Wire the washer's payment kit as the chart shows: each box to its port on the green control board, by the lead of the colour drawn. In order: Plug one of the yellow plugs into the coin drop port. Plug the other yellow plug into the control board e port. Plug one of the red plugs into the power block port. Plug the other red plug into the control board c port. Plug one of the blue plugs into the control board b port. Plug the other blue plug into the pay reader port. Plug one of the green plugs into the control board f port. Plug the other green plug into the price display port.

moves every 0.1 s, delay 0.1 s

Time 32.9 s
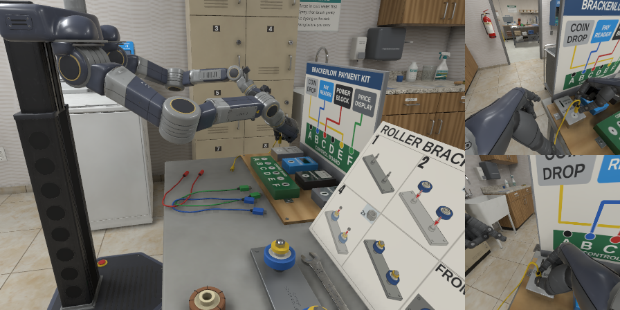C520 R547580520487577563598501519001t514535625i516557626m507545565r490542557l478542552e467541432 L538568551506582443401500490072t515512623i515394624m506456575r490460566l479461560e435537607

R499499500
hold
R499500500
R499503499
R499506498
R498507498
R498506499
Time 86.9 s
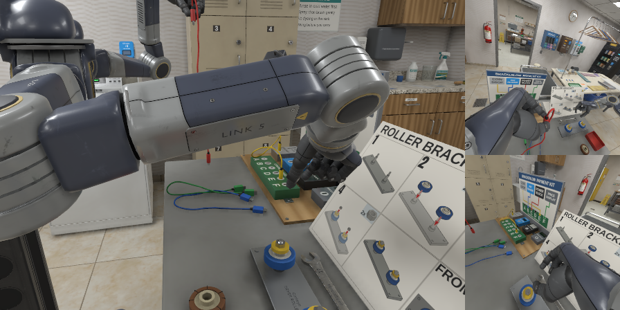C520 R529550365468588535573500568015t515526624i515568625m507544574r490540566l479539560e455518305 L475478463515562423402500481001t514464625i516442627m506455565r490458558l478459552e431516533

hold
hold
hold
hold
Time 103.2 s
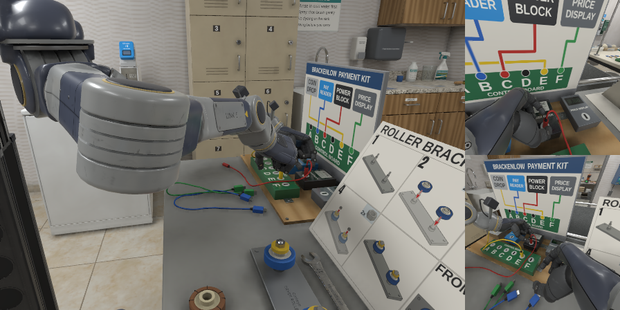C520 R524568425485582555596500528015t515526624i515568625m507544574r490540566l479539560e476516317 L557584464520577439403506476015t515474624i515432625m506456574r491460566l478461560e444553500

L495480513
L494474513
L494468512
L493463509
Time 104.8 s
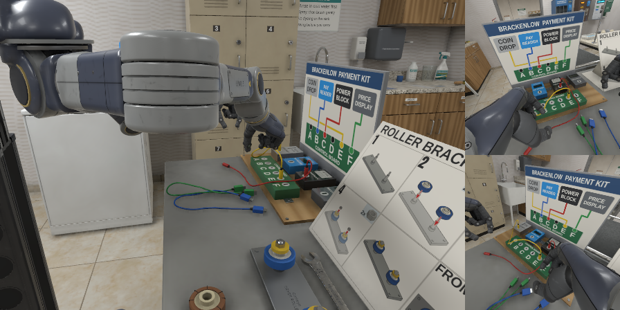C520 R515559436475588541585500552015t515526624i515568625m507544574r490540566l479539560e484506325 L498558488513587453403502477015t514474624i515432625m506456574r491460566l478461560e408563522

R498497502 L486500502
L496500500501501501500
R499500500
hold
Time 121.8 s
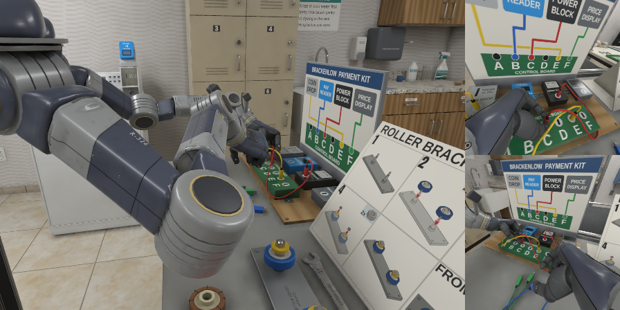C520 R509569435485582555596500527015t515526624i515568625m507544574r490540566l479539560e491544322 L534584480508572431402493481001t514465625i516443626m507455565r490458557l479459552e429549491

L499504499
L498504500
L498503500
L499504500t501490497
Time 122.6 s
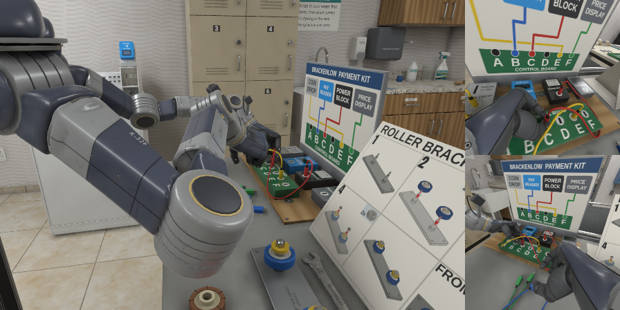C520 R509569435485582555596500527015t515526624i515568625m507544574r490540566l479539560e491544322 L534586480507572431402492481001t515465625i516443627m507455564r490458557l479459552e430549490

Lt502480493i504521492m500500499
L497502499t502474490i504525489
L497503499500500499500i505526488
L497504499500500498500
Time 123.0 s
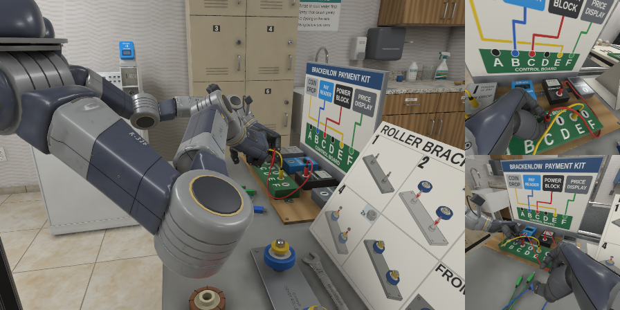C520 R509569435485582555596500527015t515526624i515568625m507544574r490540566l479539560e491544322 L534586480507572431402492481000t515465625i516444627m507455563r490457556l478459551e429549490

L497504498501500498500
L497504498501500498500t502474489
L497505499501500498500
L497505499
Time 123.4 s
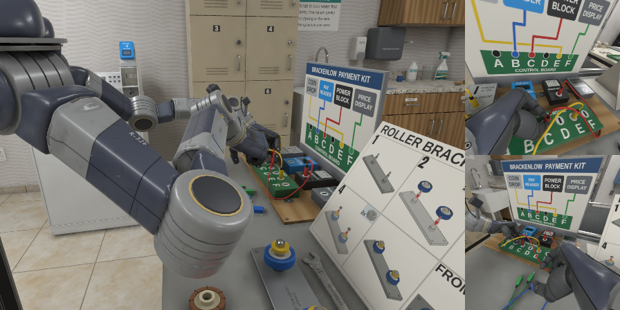C520 R509569435485582555596500527015t515526624i515568625m507544574r490540566l479539560e491544322 L534586480510572431402496481000t515465625i516444626m507455563r490457556l478459551e428551490

hold
hold
L498502499t502477491i504524490m500500501
L498501498t501488496i502512495m500502503r499500503l500501501
Lt500500499i500498499m500500506r500503505l501502505
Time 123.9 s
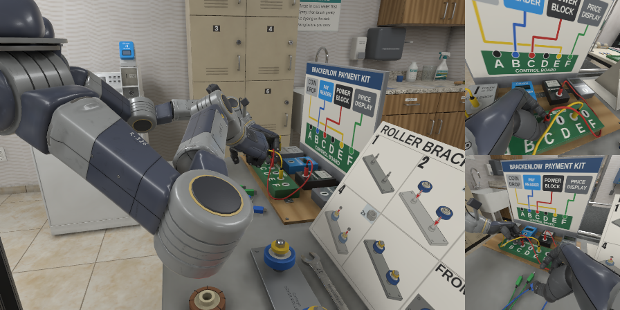C520 R509569435485582555596500527015t515526624i515568625m507544574r490540566l479539560e491544322 L534587480511572431402497481000t515464625i516444627m507455563r490457556l478459551e427552490

L498500499t500505499i499492499m500501506r500503508l501502508
L497497499501498498500
L497492498503496496500t500504500i499495499m499500502r500500504e487507506
L497489497504494494500i500499500m499500502
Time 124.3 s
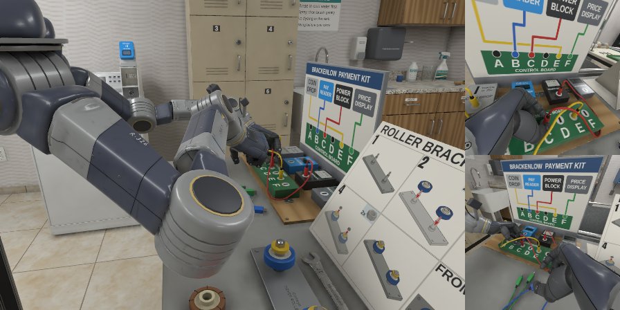C520 R509569435484582555596500527015t515526624i515568625m507544574r490540566l479539560e491544322 L533586480512572432402498480006t515468624i516438626m507457570r490460564l479461558e426553491

L498488497503494494500t500500501m500500502
L498492497m500500502
L499496498501499499500t500499500m500500502
Lm500500502
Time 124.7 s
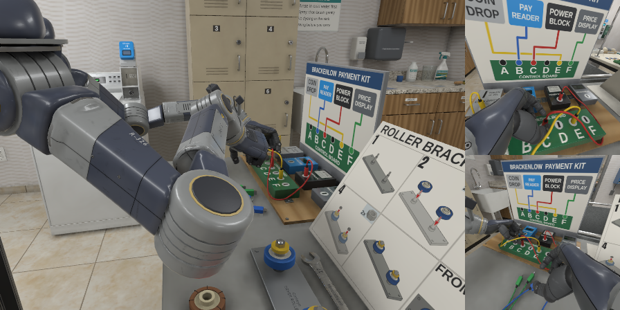C520 R509569435485582555596500527015t515526624i515568625m507544574r490540566l479539560e491544322 L533582479522574436404506473008t515470625i516436626m506457572r490460566l479461559e420556493

L499500500
hold
hold
L498500500t500495500i500505500
L498501500
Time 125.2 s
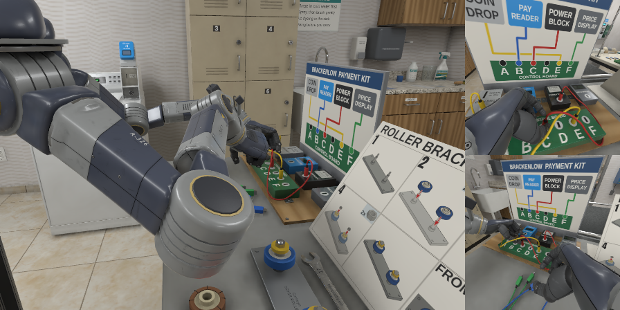C520 R509569435485582555596500527015t515526624i515568625m507544574r490540566l479539560e491544322 L533583479522574437404506473007t515469624i516437626m506457574r490460566l479461559e420557493

Lt500495500i500506500
Lt500495500i501506500
Lt500499500i500502500
L499501500t500491497i501509497m500500499r500500499
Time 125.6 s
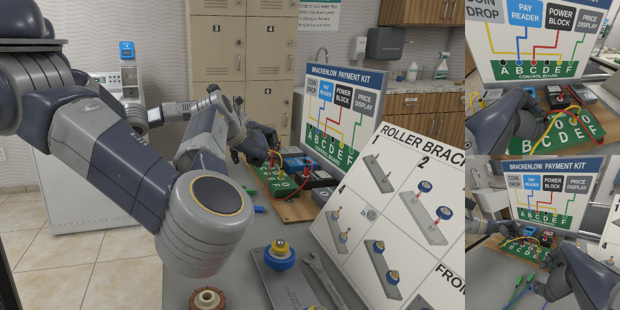C520 R509569435485582555596500527015t515526624i515568625m507544574r490540566l479539560e491544322 L533583479522574437404506473000t515464625i516442626m506457574r490460566l479461559e419557493

L499503501t500490497i501510497m500500497r500500498l500500498
L499504501r500500497
L499504501m500500497l500500498
Lr500499498l500499498
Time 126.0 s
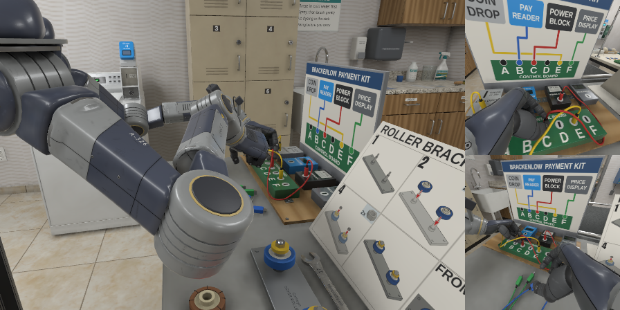C520 R509569435485582555596500527015t515526624i515568625m507544574r490540566l479539560e491544322 L533583479523574437404506473000t516464625i516443626m506457572r490460564l479461558e420557492

hold
hold
L499505500
L499507500
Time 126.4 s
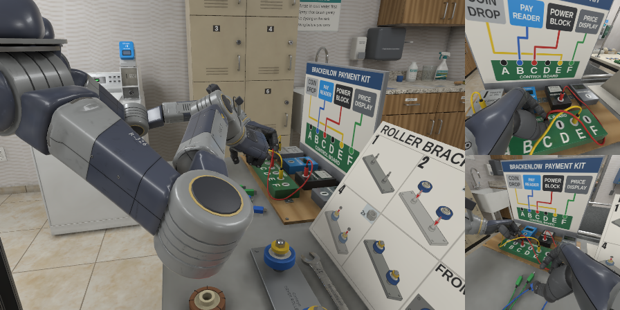C520 R509569435485582555596500527015t515526624i515568625m507544574r490540566l479539560e491544322 L533583480523574437404506473000t516463625i516443626m506457570r490459562l478460556e420557492

L498509500
L498510499
hold
hold
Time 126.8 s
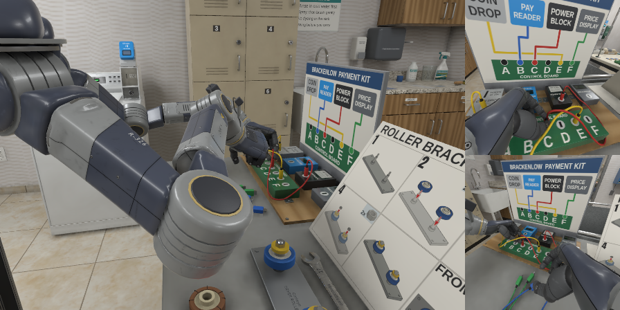C520 R509569435485582555596500527015t515526624i515568625m507544574r490540566l479539560e491544322 L533584480523574437404507472000t517464625i516443626m506457570r490459562l478460556e420557492

hold
L498509498
L498510498
L498510498
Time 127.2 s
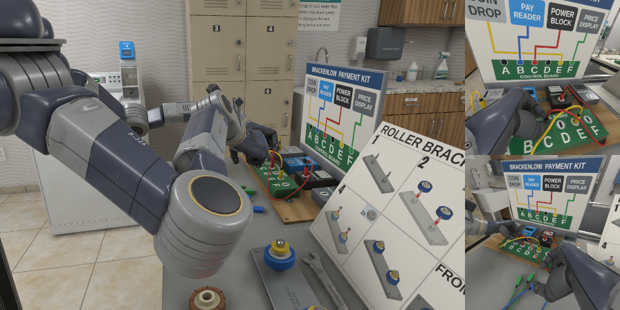C520 R509569435485582555596500527015t515526624i515568625m507544574r490540566l479539560e491544322 L534584480524574437404507472000t518464625i516443626m506457570r490459562l478460556e420557492

hold
Lt499490497i502511496m500500499
Lt500492498i502509497
Li501508497
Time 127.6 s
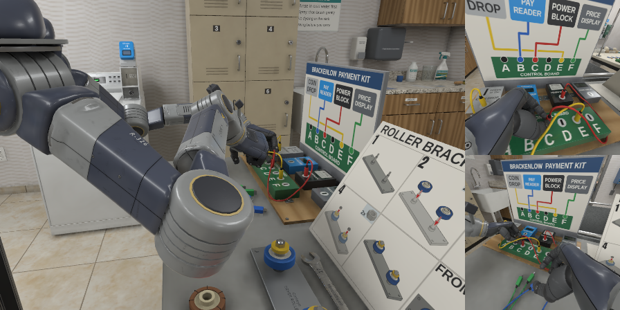C520 R509569436484582555596500527015t515526624i515568625m507544574r490540566l479539560e491544322 L533586480523574437404506472000t516462624i516444626m506457570r490459562l478460556e420557492

Lt499496498i500504498m500500501r500500501l501501501
L499500497t499502499i500498499m500500502r500500502l501501502
L499499497t499507500i499494500m500501504l500501503
L500497496t499507500i499494500r500500502
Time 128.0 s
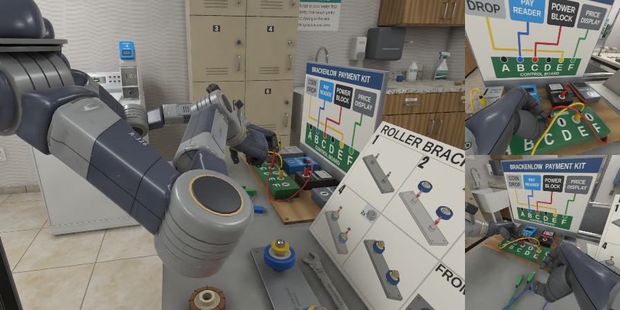C520 R509569435485582555596500527015t515526624i515568625m507544574r490540566l479539560e491544322 L533586480523574437404506472000t516463624i516443625m506456570r490459563l479461557e420557492

L500493496t499506500i499494500m500500502r500500502l500500502
L500490497t500502500i500498500m500499501
L500492499r500501501
hold
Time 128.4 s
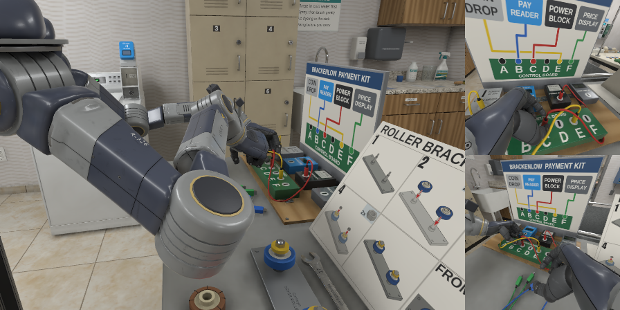C520 R509569435485582555596500527015t515526624i515568625m507544574r490540566l479539560e491544322 L534584479522574437404506473008t515470624i515437625m507457574r490459565l479461560e420557492

hold
hold
L498500499t500495500i500505500
hold
Li500505500
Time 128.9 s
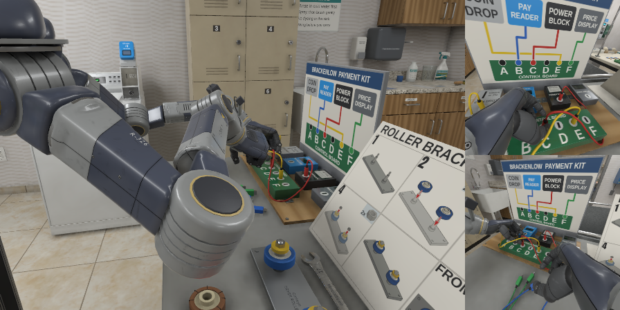C520 R509569435484582555596500527015t515526624i515568625m507544574r490540566l479539560e491544322 L534583479522574437404506473006t515469624i515438626m507456574r490460566l479461560e420557492

L498499500t500496500i500505500
L498500500t500501500i501505500
Lt501494499i501507498l500500499
L499502501t501491498i502509497m500500497r500500498l500500497
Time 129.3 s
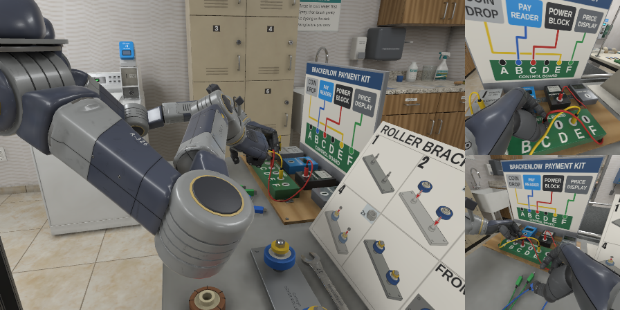C520 R509569435484582555596500527015t515526624i515568625m507544574r490540566l479539560e491544322 L533583479523574437404506473001t515465625i516443626m507456574r490460566l479461560e420557492

L499504502r500500497
Lm500500497r500500497l501500497
L498503501m500500497r500500497l501499498
Lt499491497r500499498
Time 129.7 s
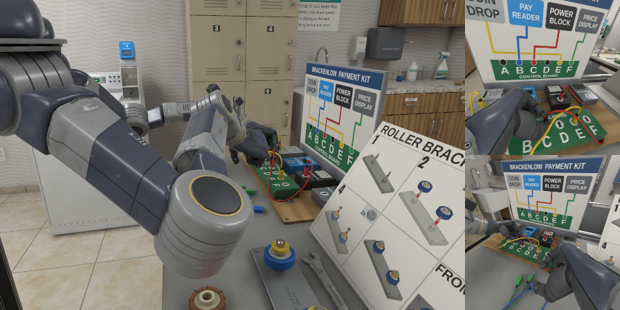C520 R509569435485582555596500527015t515526624i515568625m507544574r490540566l479539560e491544322 L533583479523574437404506473000t516465625i517445626m507456571r490460563l479461557e420557492

L499503500i500508497l500499499
hold
L499505500
L499507501l500500501
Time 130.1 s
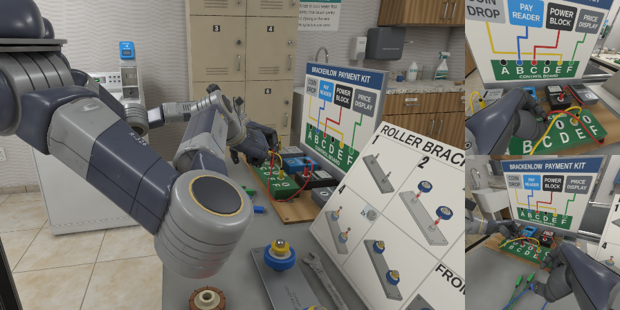C520 R509569435485582555596500527015t515526624i515568625m507544574r490540566l479539560e491544322 L533583479523574437404506473000t516464625i516445626m507456569r490459561l479460555e420557492

L499509501
L499510500
L498510499
hold
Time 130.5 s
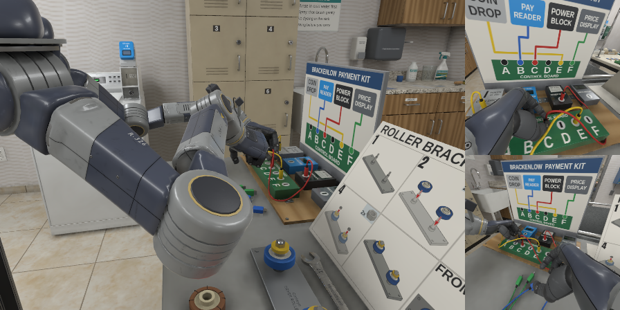C520 R509569435485582555596500527015t515526624i515568625m507544574r490540566l479539560e491544322 L534584480523574437404507472000t517464624i516444626m507456569r490459561l479460556e420557492

hold
L498510498
L498510497
L498510497
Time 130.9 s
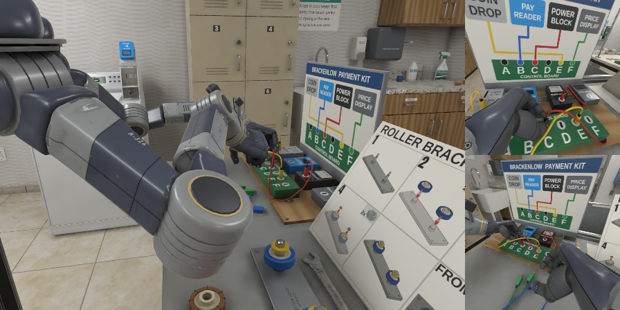C520 R509569435485582555596500527015t515526624i515568625m507544574r490540566l479539560e491544322 L534584480524574437404507472000t518464624i516443626m507456569r490459561l479460556e420557492

hold
hold
L499505499t498493498i501507498m500500501r500500501
L499503499t498500499i500500499m500500502r500500502l500501501
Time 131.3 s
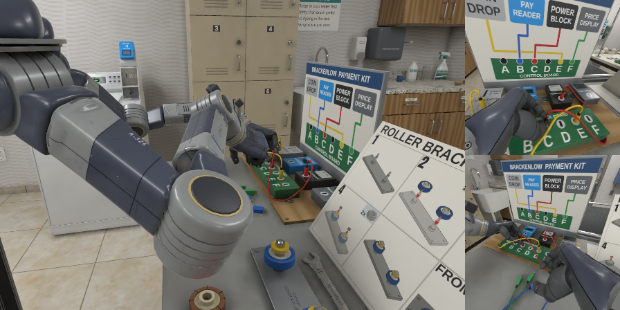C520 R509569435485582555596500527015t515526624i515568625m507544574r490540566l479539560e491544322 L534585480523574437404507472000t517464624i516444626m507456569r490459561l479460556e420557492

L498502499t498507500i499492500m500501504r500500504l500500502
L498500500t498509500i499489500r500500504l500500502
Lt498509500i499489500m500500502r500500502l500500502
Lt499504500i500495500m500499502r500500501
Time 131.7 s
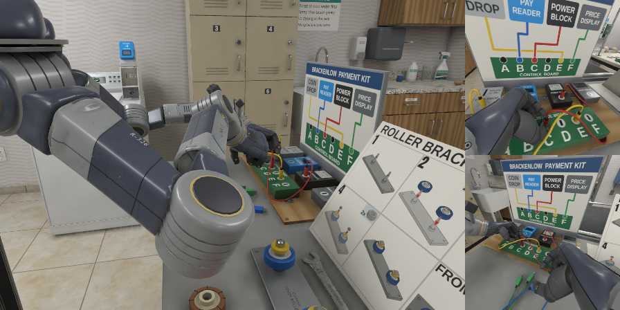C520 R509569435484582555596500527015t515526624i515568625m507544574r490540566l479539560e491544322 L534585480522574437404506473010t515471624i515435626m507457573r490459565l478460558e420557492

L498497500i500499500
L498496501
L497493505l501501501
L496488509
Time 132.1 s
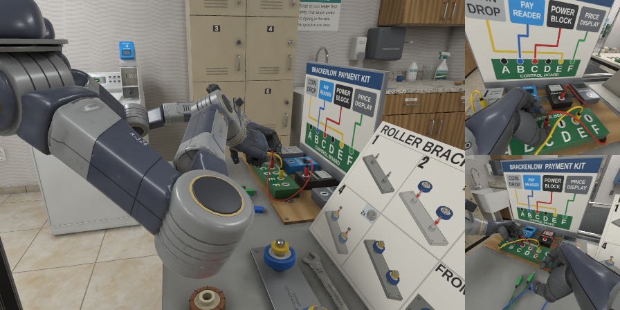C520 R509569435485582555596500527015t515526624i515568625m507544574r490540566l479539560e491544322 L533584480522574437404506473015t515474624i515432625m507456574r490459566l478460559e420557492

L494481512
L493476513
L494469511e500486512
R499499499 L494464508e500484513
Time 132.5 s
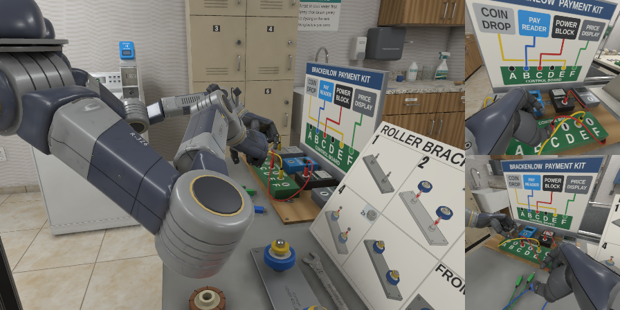C520 R509569435485582555596500527015t515526624i515568625m507544574r490540566l479539560e491544322 L531575486523574437404506473015t515474624i515432625m507456574r491459566l479461560e419555495

R500497496499498500500 L487464502501500500500e494489512
R500495493499495499500 L477470495503500501500
R501491488498492499500 L463480486505500503500
R501488483497489499500 L451488478506500504500
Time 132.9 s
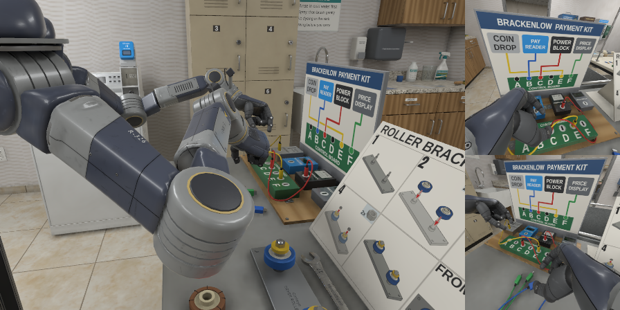C520 R509567433482583553595500532015t515526624i515568625m507544574r490540566l479539560e491542320 L524562486522577440404506472015t515474624i515432625m507456574r491459566l479461560e415551500

R502486481496487498500 L445493475507500505500e465514505
R503487480496487498500 L443495474508500505500e466511504
R503487481496487498500 L445496475507500505500e469510502
R502488483496488498500 L449497477506500505500e474508500
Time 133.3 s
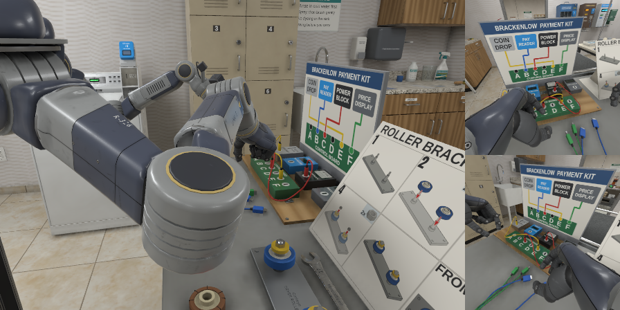C520 R510562424475586544587500549015t515526624i515568625m507544574r490540566l479539560e490533312 L500559476518584449404503472015t515474624i515432625m507456574r491459566l479461560e400557503

R501490487498491498500 L461498482505500504500
R500494492499494499500 L474499488504500503500
R500497496 L487500494
L496500498
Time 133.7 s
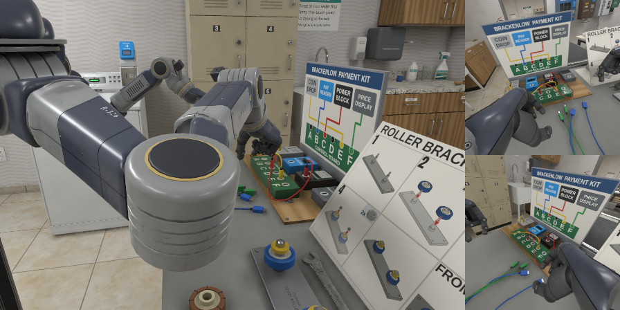C520 R510559419472588538580500559015t515526624i515568625m507544574r490540566l479539560e488528308 L485558470515588456404501471015t515474624i515432625m507456574r491459566l479461560e391560503

hold
hold
B500501499
B502508494
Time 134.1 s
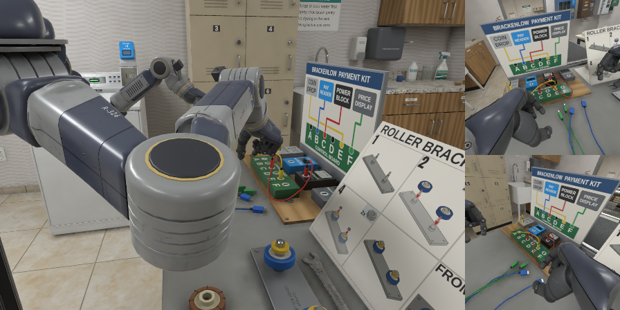C520 R511559419472588538580500559015t515526624i515568625m507544574r490540566l479539560e488528308 L485558470514588455404501471015t515474624i515432625m507456574r491459566l479461560e391560503

B505521485
B509535475
R498499506499499499500 B513546467
R498499505 B515553462
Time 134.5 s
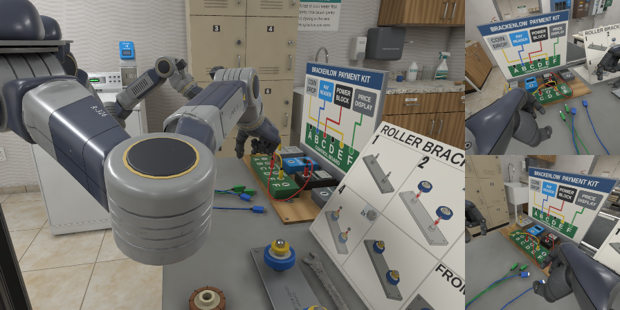C520 R510559423474588540584500555015t515526624i515568625m507544574r490540566l479539560e483528312 L487558475511589455403501477015t515474624i515432625m507456574r491459566l479461560e394560511

B515555460
B514553462
B512545467
B509534475
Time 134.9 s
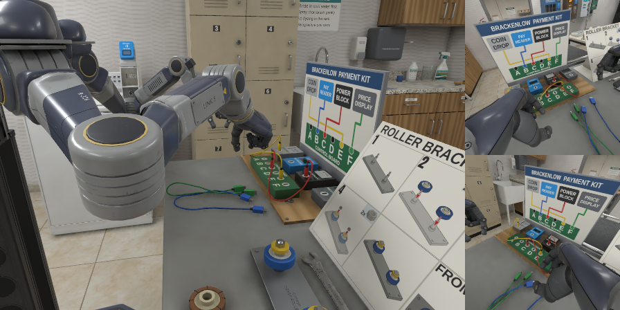C520 R509558434479589541589500545015t515526624i515568625m507544574r490540566l479539560e469528325 L492558488506588453401501488015t515474624i515432625m507456574r491459566l479461560e404560533

B505520486
hold
hold
hold
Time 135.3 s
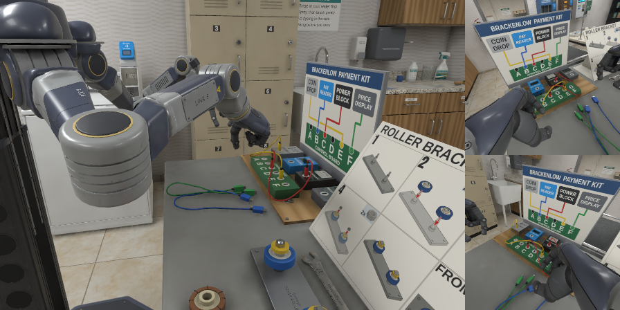C520 R508558437481589542591500542015t515526624i515568625m507544574r490540566l479539560e463528331 L494558491504588453400501492015t515474624i515432625m507456574r491459566l479461560e409560542

hold
R499500503
hold
hold
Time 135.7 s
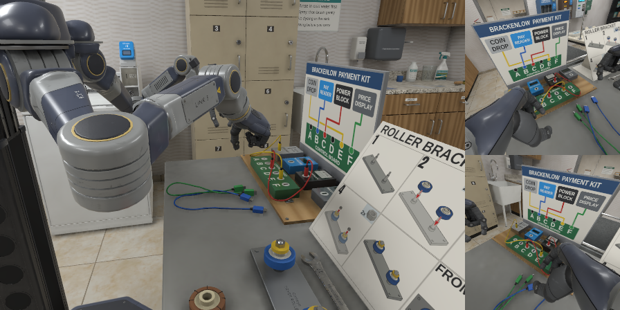C520 R508559436481588542591500542015t515526624i515568625m507544574r490540566l479539560e464528331 L494558491504588453400500492015t515474624i515432625m507456574r491459566l479461560e409560542

hold
hold
hold
R499501499499499499500t500498500i500502500 L500500498501503500500t500507500i500493500
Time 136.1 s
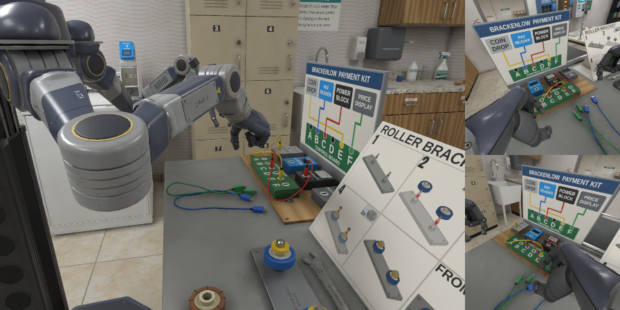C520 R508559436481588542591500542015t515526624i515568625m507544574r490540566l479539560e464528331 L494558491504588453400501492015t515474624i515432625m507456574r491459566l479461560e409560542

R499502498497497498500 L501502496503506500500
R500503496495495497500 L503503492505510500500
R500505494493494497500 L505504489507514500500
R500507492491492495500 L506506485510519499500
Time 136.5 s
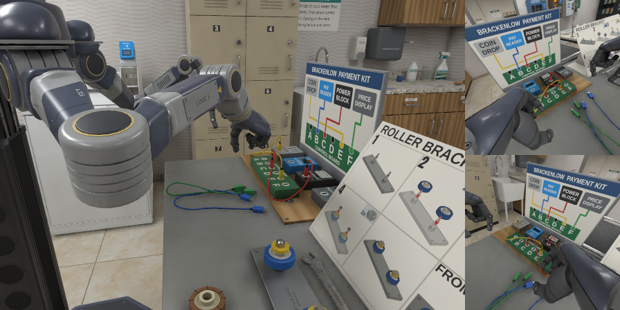C520 R509560434481591536588499547017t515524624i515569625m507544574r490540566l479539560e464527331 L495559488499591458400500503025t515480624i515426626m507456574r491459566l479461560e411558543

R501508491490491494500 L507507483511522498500
R500509490490490493500 L507507482511523497500
R500509490490490492500 L506508482511523496500
R499509490490490492500 L506508481511523495500e520487497
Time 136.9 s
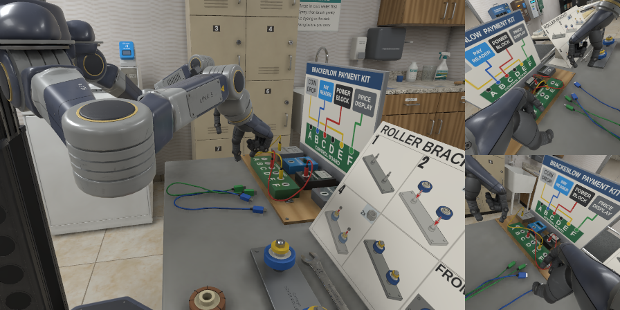C520 R509564430486597520581500559017t515524624i515569625m507544574r490540566l479539560e465524332 L498563482491597475407500536025t515481624i515426626m507456574r491459566l479461560e420552542

R499509491491490492500 L506507482510523494500e519488496
R499510491491490491500 L505508482509523494500e517491494
R499509490491490491500 L504508482509523493500
R499509490492490491500 L504508483508523492500
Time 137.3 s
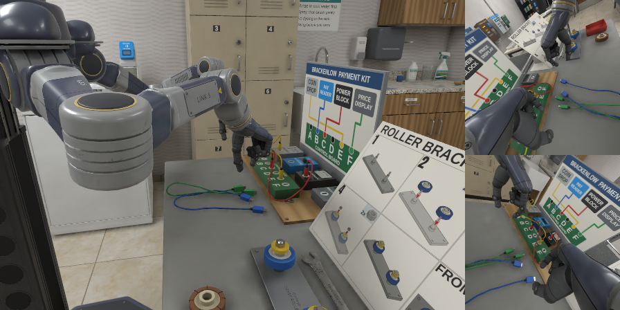C520 R510569425496600504571500571017t515524624i515569625m507544574r490540566l479539560e465522331 L501567474494600493425500566025t515481624i515426626m507456574r491459566l479461560e428548540

R499510490492490491500e498493497 L504508483507523491500
R498510490492490490500e497495497 L504508483507523490500
R498510490493490490500e495498496 L504508484506523489500
R498510490494490490500 L503509484505523489500
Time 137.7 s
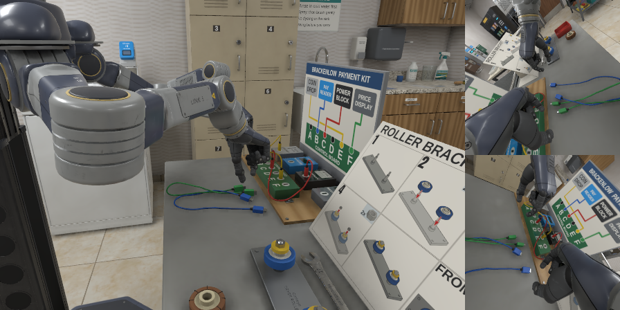C520 R510573420511599492559500581017t515524624i515569625m507544574r490540566l479539560e463520329 L504571467508600504453500588025t515481624i515426626m507456574r491459566l479461560e434546537

R499510490493490489500 L503509484504523489500
R498510490494490489500 L504509485503523489500
R498510490494490489500 L504509485502523488500
R498511489495490489500 L503509486501523488500e503504494
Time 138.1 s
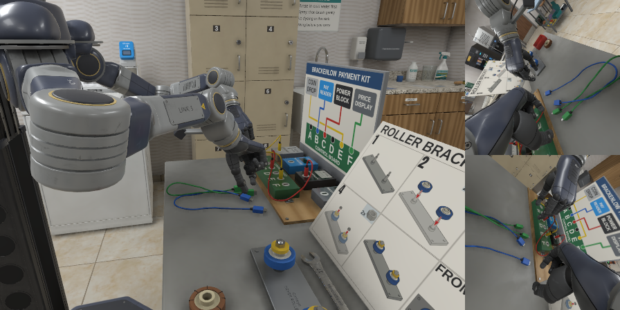C520 R511578415528595486546500589017t515524624i515569625m507544574r490540566l479539560e459520326 L506575460526597504486500599025t515481624i515426626m507456574r491459566l479461560e437547533

R499511489495490488500 L503509486500523488500e503503494
R499510488496490488500 L504509487499523488500
R498510489496490489500 L504509487498522488500
R498510490497491490500 L503511487497520489500
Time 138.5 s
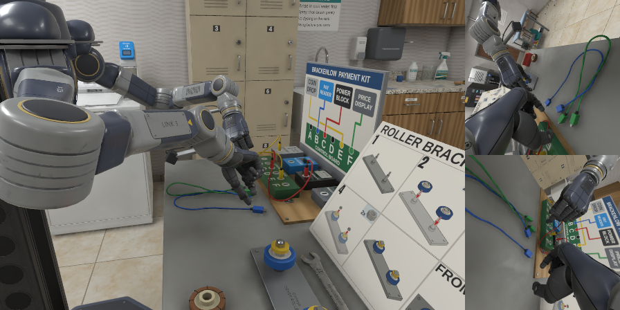C520 R511582410547587485532500595017t515524624i515569625m507544574r490540566l479539560e453522322 L509579453542590491521500598025t515481624i515426626m507456574r491459566l479461560e438549530

R498508492498493491500 L501514488497518489500
R498506494498495493500 L499518489496513489500
R499503496499496495500 L497520490496508490500
R499501498 L496521492496504491500
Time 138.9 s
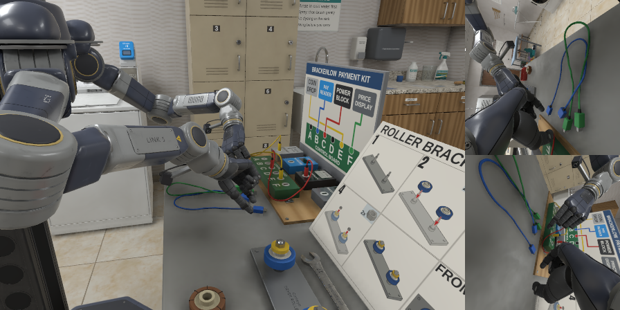C520 R511586407558580487522500598017t515524624i515569625m507544574r490540566l479539560e446525319 L510586447552582475543500590025t515481624i515426626m507456574r491459566l479461560e437555526

L495519494496501493500
L495514496497500495500e489511499
L496509497499500497500
L498504499500500498500
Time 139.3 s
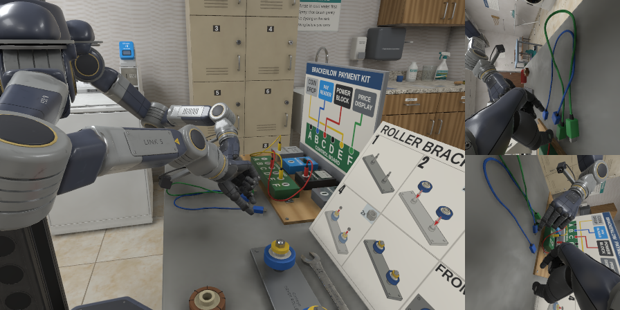C520 R511586406559580488521500598017t515524624i515569625m507544574r490540566l479539560e445526319 L508593444559575470545500589025t515481624i515426626m507456574r491459566l479461560e431562524

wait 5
R499499501 L499499501
hold
hold
L499500501
hold
hold
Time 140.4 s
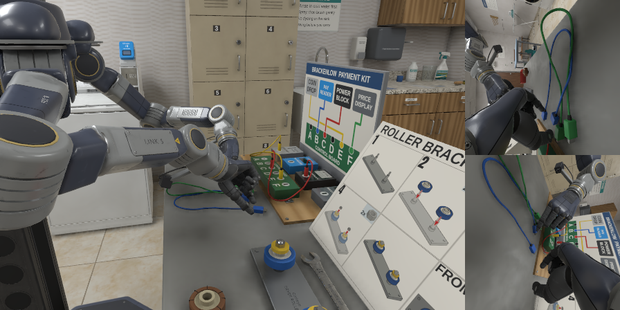C520 R511586406559580488521500598017t515524624i515569625m507544574r490540566l479539560e445525319 L508594444560575470545500589025t515481624i515426626m507456574r491459566l479461560e430563524

hold
L496500499
L490503497
L486505496500501500500
L484506496
